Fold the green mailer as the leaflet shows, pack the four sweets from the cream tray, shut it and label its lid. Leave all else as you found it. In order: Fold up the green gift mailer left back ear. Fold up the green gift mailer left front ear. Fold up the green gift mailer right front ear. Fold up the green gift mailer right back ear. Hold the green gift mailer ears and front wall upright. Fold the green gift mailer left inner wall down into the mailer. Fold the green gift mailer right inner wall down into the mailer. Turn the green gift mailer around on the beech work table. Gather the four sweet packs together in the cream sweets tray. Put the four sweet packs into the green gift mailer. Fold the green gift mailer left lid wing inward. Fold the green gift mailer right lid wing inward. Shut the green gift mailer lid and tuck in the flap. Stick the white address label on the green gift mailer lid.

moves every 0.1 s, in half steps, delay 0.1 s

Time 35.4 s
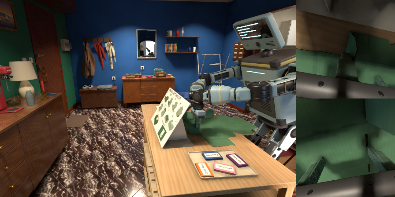C516 R595634543516599502489499599096e625562605 L579621495500600500488500599000e641553452

L491540539
L492544527
L494538513
L496526505
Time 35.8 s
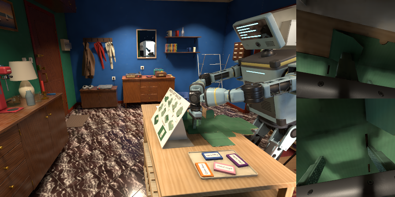C516 R595634543516599502489499599096e625562605 L578629504500600500488500599000e640557462

L496516501
L501504498
L521480485
L546456469e513464416
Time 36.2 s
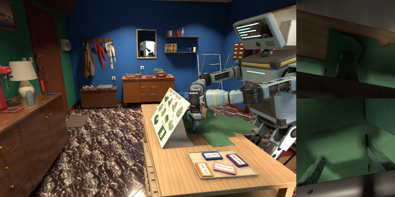C516 R595634543516599502489499599096e625562605 L578631504500600500488500599000e640558463

L565456454
L572476452
L547494467
L514498487
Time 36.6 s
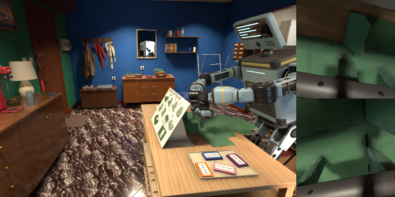C516 R595634543516599502489499599096e625562605 L593623495499600500488500599000e646552441

hold
hold
hold
hold
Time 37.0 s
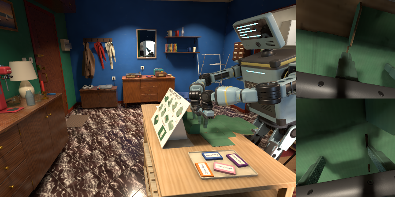C516 R595634543516599502489499599096e625562605 L594623495500600500488500599000e646552441

L492504498
hold
hold
L535504481
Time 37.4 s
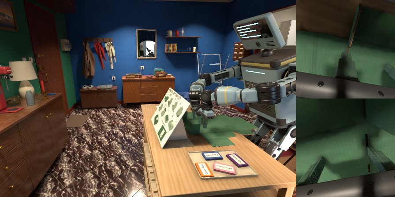C516 R595634543516599502489499599096e625562605 L593623495500600500488500599000e646552441

L571508462
L586516454
L589522458
L589526463
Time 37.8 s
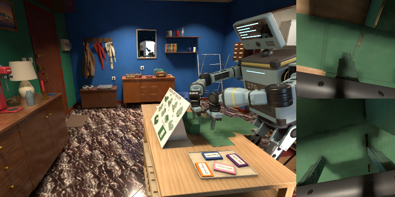C516 R595634543516599502489500599096e625562605 L609625487499600500488500599000e655552425

L589528465e549502443
L588528462
L581528465
L549528481
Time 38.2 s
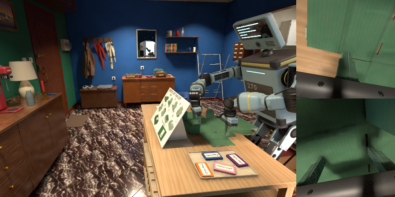C516 R595634543516599502489500599096e625562605 L626630480499600500488500599000e664553416

L513524499
L496514515
L493504523
L493498517
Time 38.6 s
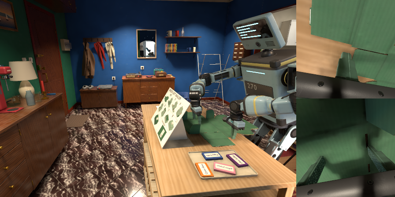C516 R595634543516599502489499599096e625562605 L633634480499600500488500599000e666555415

L495494511
L495484511
L494474513
L493468517
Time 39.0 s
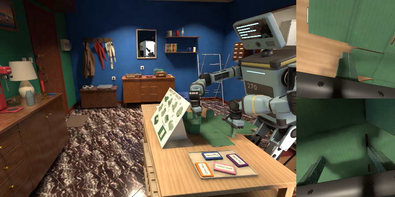C516 R595634543516599502489499599096e625562605 L633632480500600499488501599000e666555415

L492466521
L493468525e488482507
L492474527
L492480527
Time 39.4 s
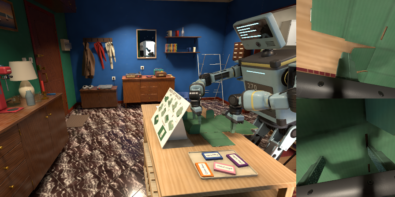C516 R595634543516599502489499599096e625562605 L633624483500600499488501599000e664550416

L492484529
L491490531
L491498533
L492508537
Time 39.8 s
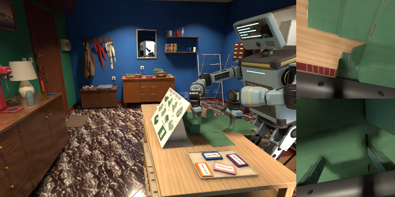C516 R595634543516599502489499599096e625562605 L632620487500600499488500599000e661549418

L490512543
L489510553
L488510559
L488520557e467510549
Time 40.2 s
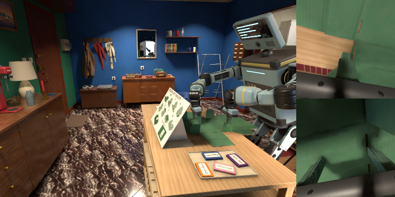C516 R595634543516599502489499599096e625562605 L631621499500600500488500599000e653552428

L490532551
L494540538
L495544526
L494536513
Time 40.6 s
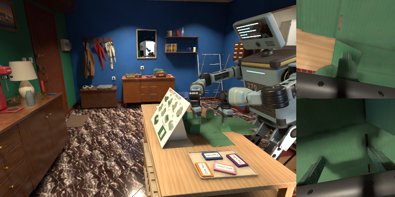C516 R595634543516599502489499599096e625562605 L630628509500600500488500599000e649557437

L496526505
L496514501
L496502499
L498462499
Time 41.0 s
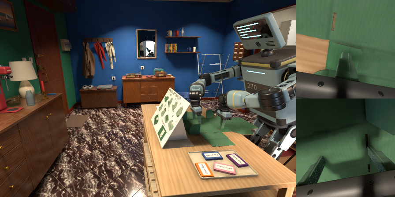C516 R595634543516599502489499599096e625562605 L629632510499600500488500599000e649558437

L501418496500500500510
L503410488499500504500
L510428478500500508532e508452471
L519458462498500514500
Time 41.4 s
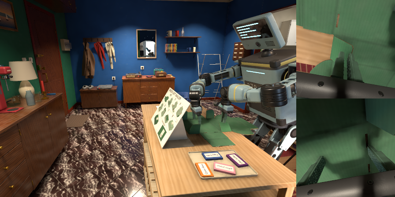C516 R595634543516599502489500599096e625562605 L631616509497600500488500599017e650549433

L526486451496500520500
L516498465498500514500
hold
hold
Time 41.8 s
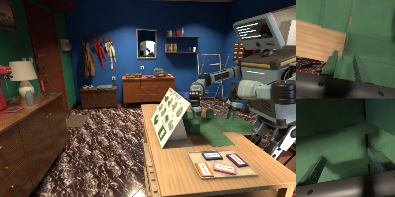C516 R595634543516599502489499599096e625562605 L636612501486599499488499599034e654547426

hold
hold
L497524497
L499544498
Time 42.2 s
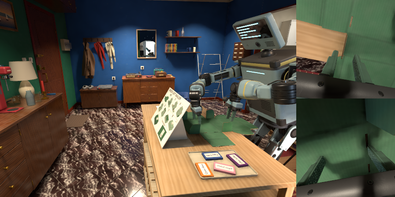C516 R595634543516599502489500599096e625562605 L635612501486599499488500599034e654548426

L499550498
L499546498
L499528498
hold
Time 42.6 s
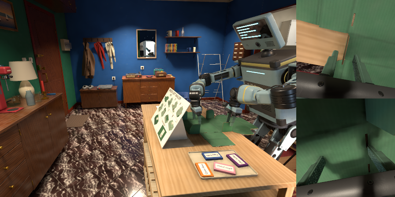C516 R595634543516599502489499599096e625562605 L636622501486599499488500599034e655553426

hold
L496502499498498499497
hold
L496502499501500498497
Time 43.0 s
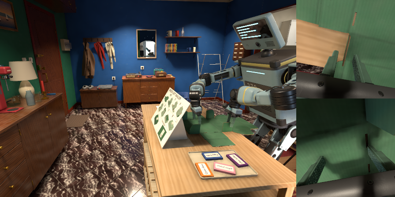C516 R595634543516599502489500599096e625562605 L636622501486599498488500599031e655553427

L496502499501500498497
L496504499500500500497
L496504501500500500497
L496502499500500500497
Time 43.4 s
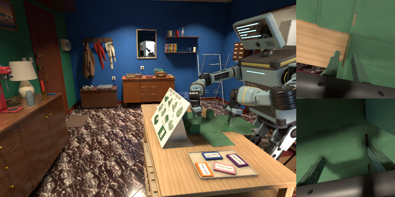C516 R595634543516599502489500599096e625562605 L636622500486599498488500599025e655553427

L496502499500500500497
L496502499501500498497
L496502499501500498497
L496502499500500500497
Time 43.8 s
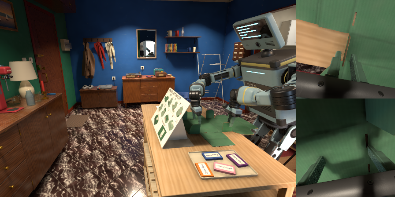C516 R595634543516599502489499599096e625562605 L636622500486599498488500599019e655553427

L496502499500500500497
L496502499500500500497
L496502501500500500497
L496502501501500498497
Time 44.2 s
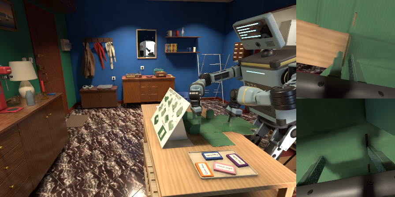C516 R595634543516599502489499599096e625562605 L636622500486599498488500599013e655553426

L496502499501500498497
hold
L496502499500500500497
hold
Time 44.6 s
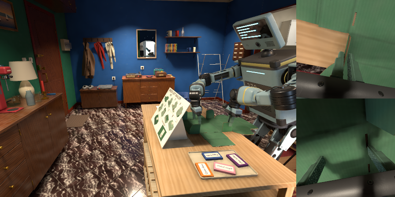C516 R595634543516599502489499599096e625562605 L636622500486599498488500599003e655553426

L496502499500500500497
hold
hold
L494502498500500500506
L480494496e497486503
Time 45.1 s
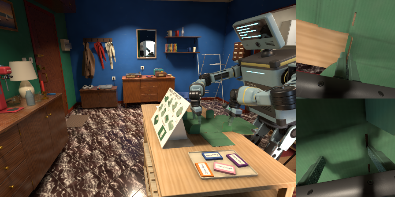C516 R595634543516599502489499599096e625562605 L636622501486599499488500599002e655553426

L464486494499500498500
L454484495500500492500
L451490497502500484506
L447498497504498485500
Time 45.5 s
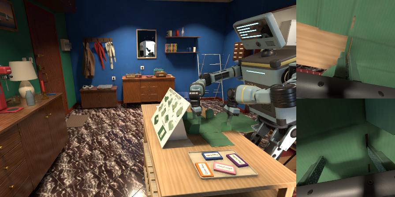C516 R595634543516599502490500600096e625562604 L631620499493600498489501599003e654550427

L445508497504498487500
L445518495503498488500
L449524496503498490500
L467522499
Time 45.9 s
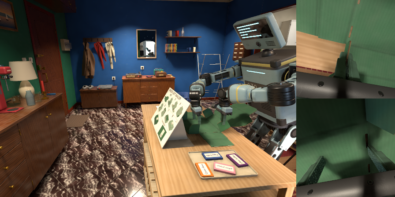C516 R595634543516599502490500600096e625562604 L622619498506600500489501599003e651550431

hold
R504534501499496496500
hold
hold
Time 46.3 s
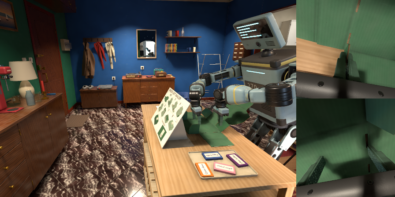C516 R595634543516599502490499600096e625562604 L620620498507600500489501599003e651551431

L478522498501498496504
L464534496502498492500
L461542497503498490500
L465548498501498490500
